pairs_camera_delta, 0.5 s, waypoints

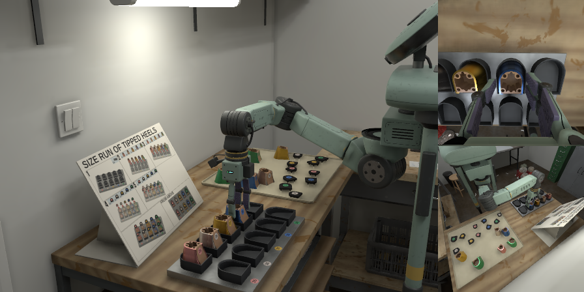R 52 174 1254, 2 96 29, 45 -27 85, 58. Base. Camera 1451, -2 -96 -29

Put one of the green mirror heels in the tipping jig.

position x=+0 y=-25 z=-3 grip=+4 | base forward=+0 left=+0 turn_left=+0.0
